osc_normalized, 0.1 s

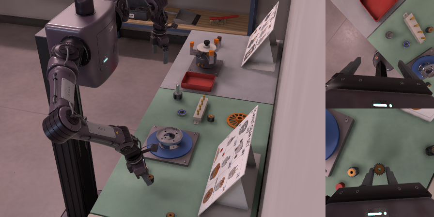R 364 -217 52, 29 17 -94, 51 -86 0, 34. L 206 422 252, 0 0 -100, 71 -71 0, 110. Base. Camera 829 -1369 1289, -26 77 -58, 95 31 -2

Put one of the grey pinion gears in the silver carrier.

[-0.025, 0.078, 0.024, 0.005, 0.003, 0.034, 0.56, -0.003, -0.001, 0.001, 0.000, 0.000, 0.000, -1.00, 0.000, 0.000, 0.000]
